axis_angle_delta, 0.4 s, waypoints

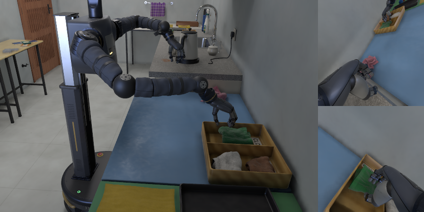R 718 -289 105, 11 1 -99, 99 7 11, 34, tips 15 23 124, 21 71 126, 4 72 125, -12 71 122, -28 73 110. L 448 272 222, 0 0 -100, -86 51 0, 29, tips 15 -25 124, 21 -69 126, 4 -69 125, -13 -70 121, -27 -72 110. Base. Camera 558 -1333 670, -11 89 -43, 99 14 2

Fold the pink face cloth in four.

right position: -1.8 4.7 4.2; rotation: -0.02 0.16 0.99 5.6; gripper: 3.4; thumb: 0.0 0.0 0.0; middle: 0.0 -0.1 0.0; ring: 0.0 0.1 0.0; little: 0.0 0.1 0.0
left position: 0.2 -0.1 0.0; rotation: 0.01 -0.01 1.00 0.7; gripper: 2.9; thumb: 0.0 0.0 0.0; index: 0.0 0.0 0.0; middle: 0.0 0.0 0.0; ring: 0.0 0.0 0.0; little: 0.0 0.0 0.0
base: 0.0 0.0 0.0
